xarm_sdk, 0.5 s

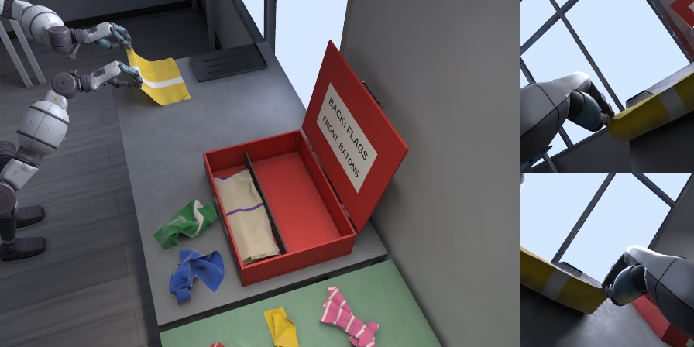R 758 -130 125, 72 1 -69, 69 0 72, 0, tips 19 55 150, 28 67 154, 6 66 153. L 760 121 125, 71 1 -70, -70 0 -71, 0, tips 16 -53 151, 31 -60 154, 5 -64 155. Base. Camera 775 -1554 1254, 20 59 -78, 95 -32 0
right.set_servo_cartesian([758.3, -130.1, 125.4, 134.0, -0.3, 90.6])
right.set_gripper_position(0)
right.move_thumb(19.2, 55.2, 150.0)
right.move_index(28.1, 67.1, 154.1)
right.move_middle(5.9, 65.5, 152.6)
left.set_servo_cartesian([759.6, 121.3, 124.6, -134.5, 0.4, -89.2])
left.set_gripper_position(0)
left.move_thumb(16.0, -53.4, 151.3)
left.move_index(30.5, -60.3, 154.2)
left.move_middle(4.6, -63.7, 155.3)
base.move(0.0, 0.0, 0.0)

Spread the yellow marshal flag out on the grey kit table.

right.set_servo_cartesian([701.7, -131.7, 67.4, 131.9, -0.2, 90.3])
right.move_thumb(25.0, 74.5, 141.6)
right.move_index(28.7, 48.7, 145.8)
right.move_middle(6.0, 60.4, 150.4)
left.set_servo_cartesian([701.7, 121.7, 66.5, -132.4, 0.6, -89.5])
left.move_thumb(24.8, -79.6, 139.9)
left.move_index(27.9, -40.3, 145.1)
left.move_middle(6.5, -51.7, 148.8)
base.move(0.0, -0.1, 0.0)
